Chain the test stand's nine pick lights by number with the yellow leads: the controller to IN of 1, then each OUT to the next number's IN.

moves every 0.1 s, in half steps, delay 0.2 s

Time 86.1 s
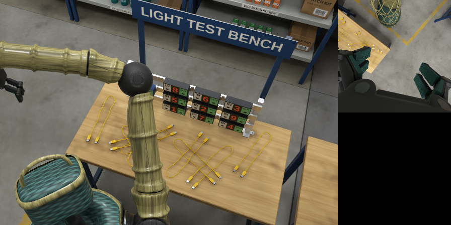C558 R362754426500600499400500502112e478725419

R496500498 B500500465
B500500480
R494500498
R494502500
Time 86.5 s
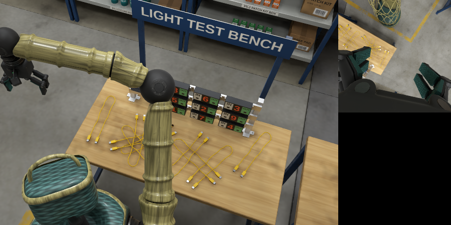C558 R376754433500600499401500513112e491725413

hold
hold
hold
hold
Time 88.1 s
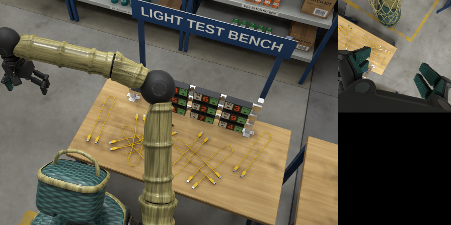C558 R376754433500600499401500513112e491725413

hold
hold
hold
hold
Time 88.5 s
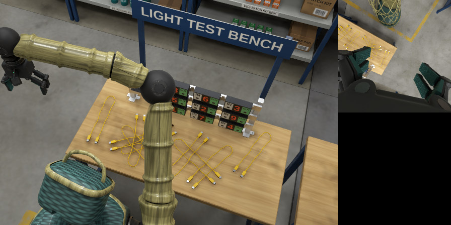C558 R376754433500600499401500513112e491725413

hold
R512524510507518501460
R527548522513540500460
R540566529519554502460
R546578537523562501468
R550590540527570504500
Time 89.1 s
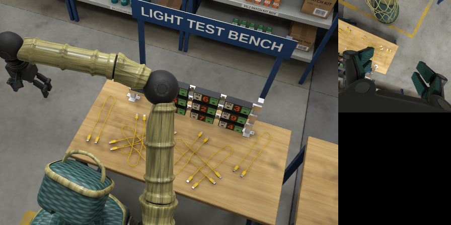C558 R379761436501600506406499533078e498723411

R552594543530574505500
R554596544531572507500
R554596544532568510500
R554598544535566511500
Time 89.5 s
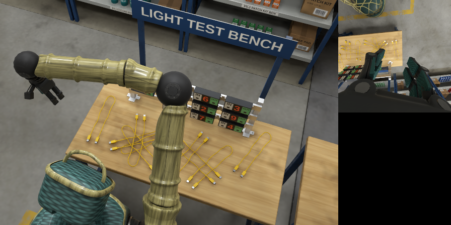C558 R391782445507597525436485575060e506719406

R554596544535564511500
R552596543534560514500
R552596543536558517500
R554598544537554519500
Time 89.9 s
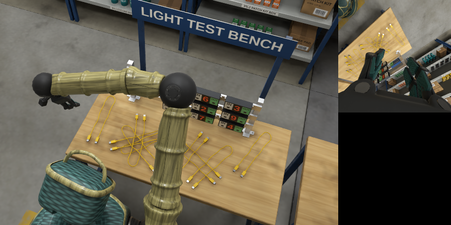C558 R404804455516589544481460589060e505715402

R554598544539550518500
R552598545540544520500
R552598543539540523500
R553598542537538524500
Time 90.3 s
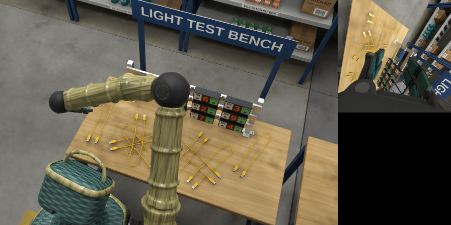C558 R416825465526577559522436574060e498716404

R552598545538534525500
R552598545539530527500
R552598545539526527500e499580564
R552600545537522528500
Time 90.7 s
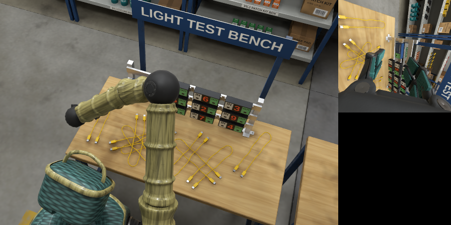C558 R428847475531563571552426543060e493727414

R552600545534518532500
R554598544533514533500
R554598544533510533500
R552598545530506536500
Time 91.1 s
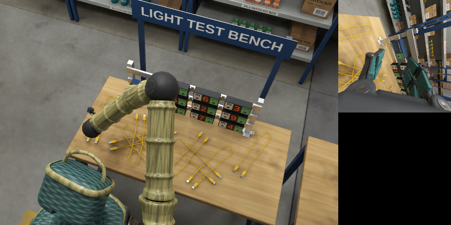C558 R440869485530550581573433514060e498748428

R552600545528504537500
R554600544525500539500
R553598542521498541500e576614517
R551592541517496538500e573604507
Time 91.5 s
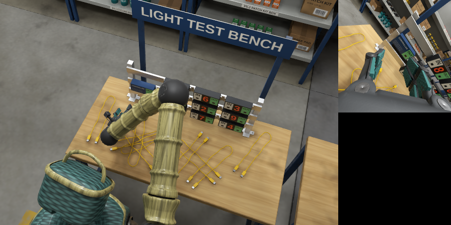C558 R452891494522539589589454498060e512774436

R547586539514494536500e572596499
R541576535510494533500
R535564529508494528500
R527550522505494522500
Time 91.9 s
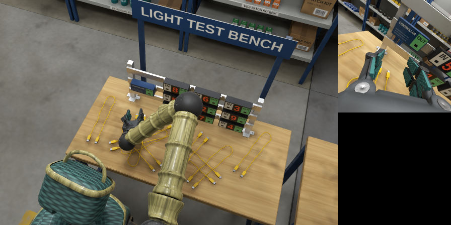C558 R463911503510533594598482496060e527795437

R520534517504494516500
R511522512503496510500
R507514510502498508500
R505508504
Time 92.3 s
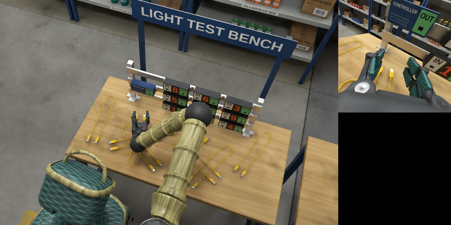C558 R469921507501531595600497500060e535804435

hold
R500500500500500500500
hold
hold
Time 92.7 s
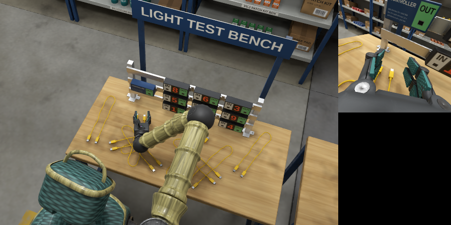C558 R469923508500530595600500500060e536806434

R503522510500500500465
R507546519
R509556522e487538505
R510552520e482538505
R506542511
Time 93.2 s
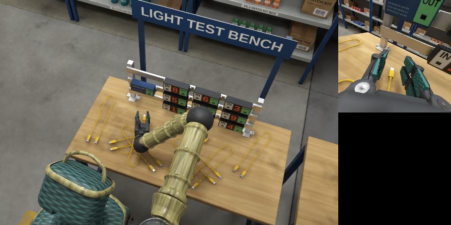C558 R471929510500531595600500500024e534812435

R502532504
R500524500
R500514500
R500508500
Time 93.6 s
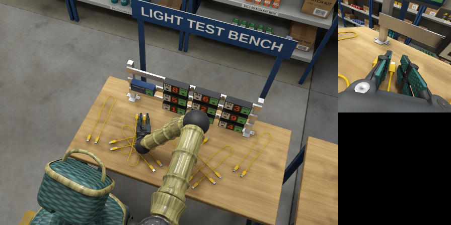C558 R472938513500530595600500500025e532819435

hold
hold
hold
hold
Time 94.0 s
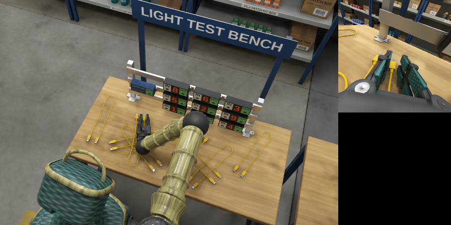C558 R472939513500530595600500501025e532820435

R498502501498500501475
hold
hold
hold
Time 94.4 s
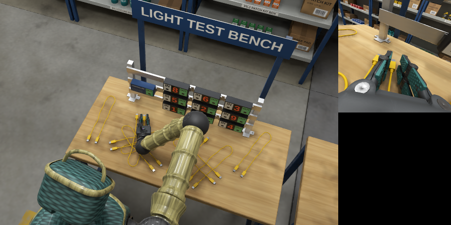C558 R472939513500531595600500500017e532819435

hold
hold
R501472497500500500500
R509444491500504500500
R531430473500514500500
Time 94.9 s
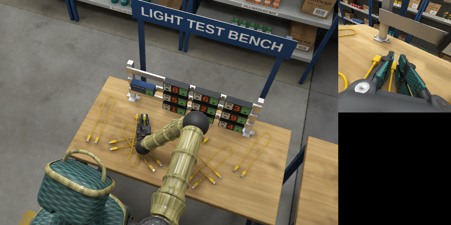C558 R472937513500531595600500500015e533818435

R557432453500526500500e540448486
R571442441500532500500e542460485
R575456441502536499500
R572470461502532499500
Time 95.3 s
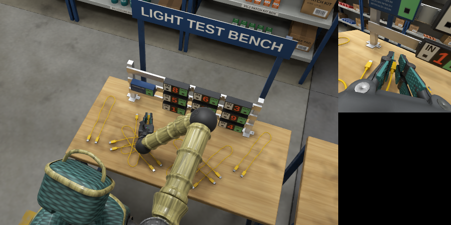C558 R482923503515531594599500484015e542807432

R562482486502526499500
R545492513500516500500e511494494
R525498530
R510498528500502500500
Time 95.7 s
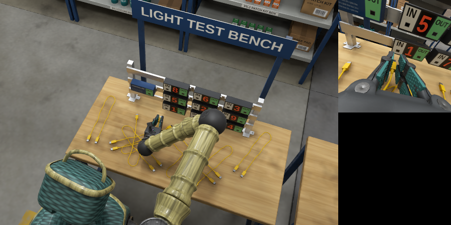C558 R496919500532531590594500466015e548805429

R507498519
R505498509
R502500504
R499500503
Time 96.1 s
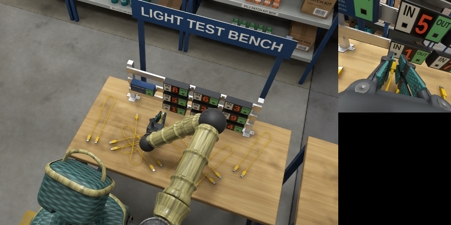C558 R498918504533531589594500465015e548805429

hold
hold
hold
R501498502
R503498505
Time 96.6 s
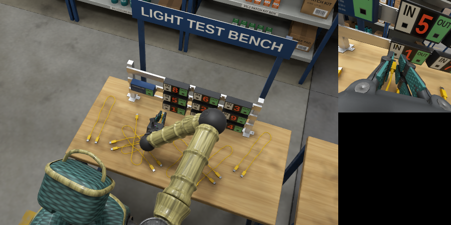C558 R498918505533531589594500465015e548805429

R503498510
R503498510
R503500510
R502500508
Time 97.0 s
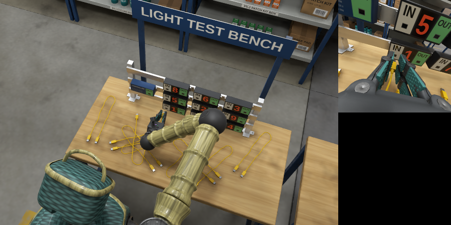C558 R498918506533531589594500465015e548805429

R502498508
R503498510
R503498510502500499500
R503498510
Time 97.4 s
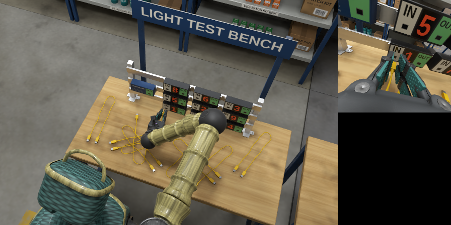C558 R499918508533531589594500465015e548805429

R503498510
R502498508
R502500508
R503500510
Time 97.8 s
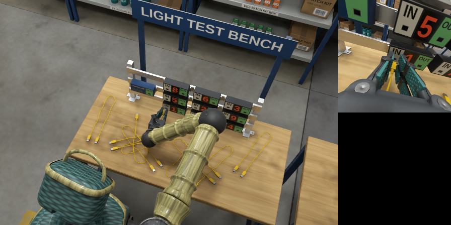C558 R500918511533530590594500465015e548805429

R503500510
R503498510
R503498510
R504500512
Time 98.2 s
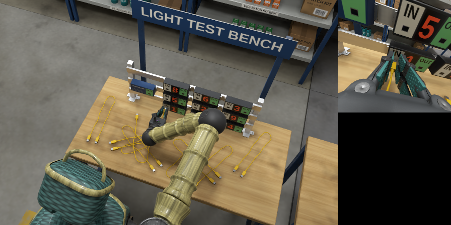C558 R501918512533530589594500465015e548805429

R503500514
R505500518
R505500518
R506500520
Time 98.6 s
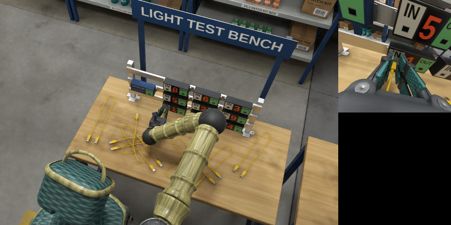C558 R501918514533531589594500465015e548805429

R507500523
R509500527
R508498525
R506498520
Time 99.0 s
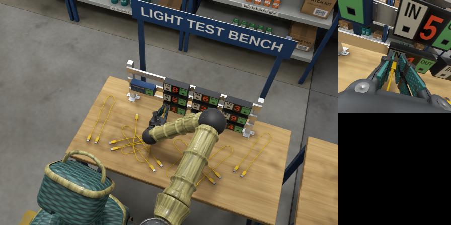C558 R501918514533532589594500465015e548805429

R505498513
R502498508
R499498503
hold
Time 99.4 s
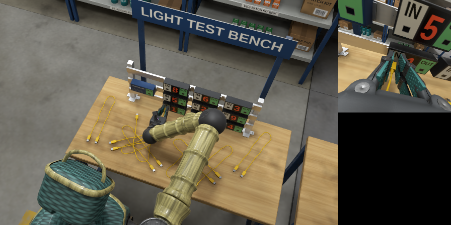C558 R501918515533531589594500465015e548805429

hold
hold
R501498506e495498503
R503498510e495498503
R505498513e498500501
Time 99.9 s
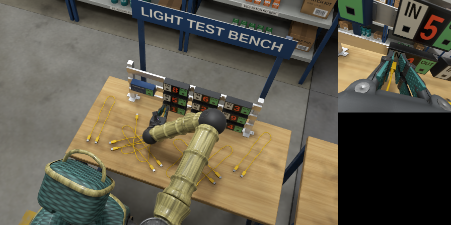C558 R501918515533530589594500465015e547805429

R505498518e498502501
R507498521e496502502
R508498525
R509498527
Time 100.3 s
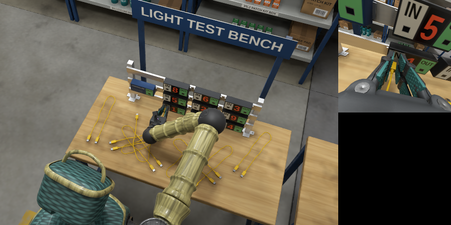C558 R501918515533531589594500465015e547804429

hold
R507498521
R506498515
R504498512
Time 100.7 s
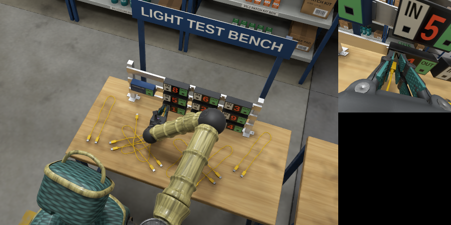C558 R501918515533532589594500465015e547804429

R502498508
R499498503
R498498501
hold
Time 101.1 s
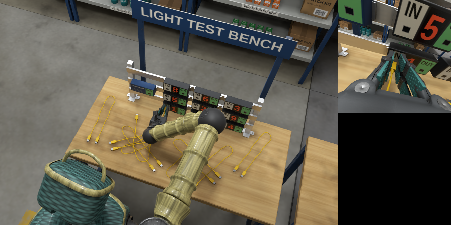C558 R501918515533531589594500465015e547805429

hold
R498498501502500499521
hold
R499498498
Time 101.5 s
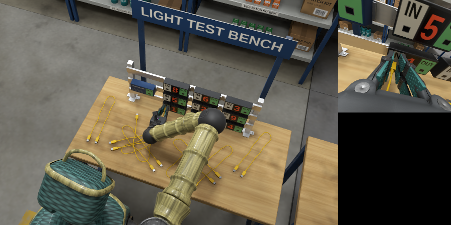C558 R501918515533530589594500465021e547805429

hold
R499500498
hold
R496498493
R492494475
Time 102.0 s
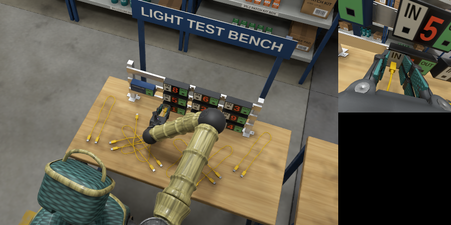C558 R501918515533530590594500465036e547805429

R483490459
R474484446500498500500
R456478450500494500500e495476503
R426474484498486501500
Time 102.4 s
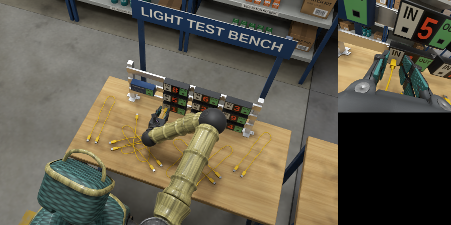C558 R499917508533530590594500466036e548804429

R403484516496480500500
R396508534496476500500
R407528537496476502500e447518523
R423548531498480501500
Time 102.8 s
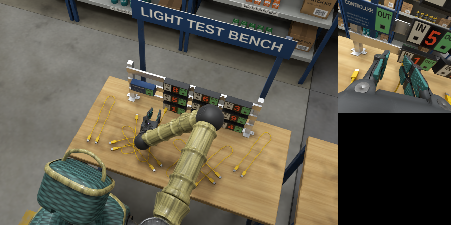C558 R482913507522532592597500477036e540801432

R438556523497484499500
R449552519497486499500
R460544514498488501500
R472532510498492501500
